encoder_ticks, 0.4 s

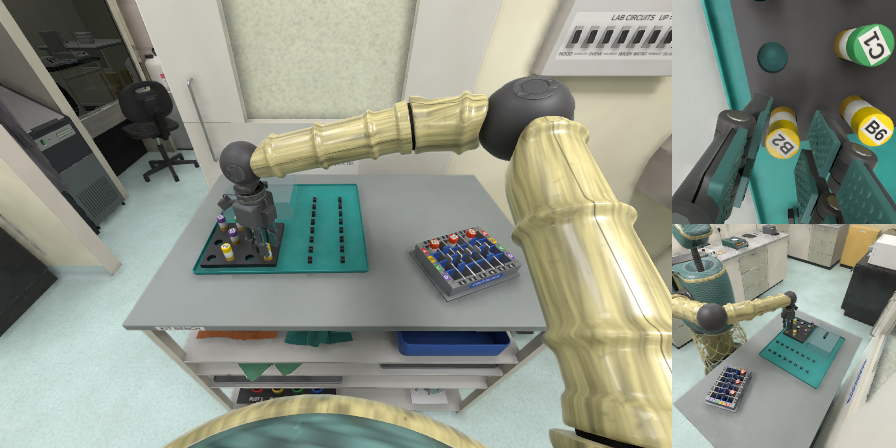R joints 110 0 77 99 108 75 19, 555 286 73, 0 0 -100, 97 -25 0, 29. Torso joints 557. Head 11 42. Camera 133 15 553, 73 14 -66, 19 -98 0
3303,2044,2929,3179,3281,2899,2269,29,557,2170,2521

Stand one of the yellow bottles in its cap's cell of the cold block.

3302,2044,2929,3179,3281,2899,2269,16,557,2171,2521
